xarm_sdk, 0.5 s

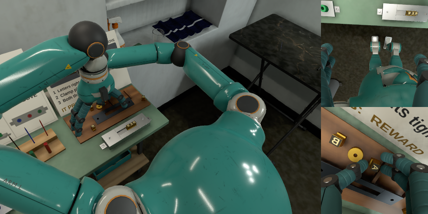R 583 -14 795, 11 -3 -99, 58 -81 9, 19, tips 0 -19 145, 12 18 147, -12 17 146. L 329 123 1051, 0 0 -100, 0 -100 0, 126, tips 0 75 145, 12 -74 147, -12 -74 147. Base. Camera -25 274 1540, 44 -47 -76, -64 -76 10
right.set_servo_cartesian([583.1, -14.0, 795.2, 174.8, -3.9, 36.2])
right.set_gripper_position(129)
right.move_thumb(0.0, -18.9, 145.2)
right.move_index(11.5, 17.8, 146.6)
right.move_middle(-11.5, 16.9, 146.3)
left.set_servo_cartesian([328.7, 122.5, 1050.9, 180.0, 0.0, 0.1])
left.set_gripper_position(850)
left.move_thumb(0.0, 75.1, 145.4)
left.move_index(11.5, -74.1, 146.5)
left.move_middle(-11.5, -74.1, 146.5)
base.move(0.0, 0.0, 0.0)

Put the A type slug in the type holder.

right.set_servo_cartesian([583.0, -13.9, 794.1, 174.9, -3.8, 36.2])
right.set_gripper_position(68)
right.move_thumb(0.0, -14.3, 145.0)
right.move_index(11.5, 12.8, 146.6)
right.move_middle(-11.5, 12.9, 146.3)
base.move(-0.1, 0.2, 0.0)
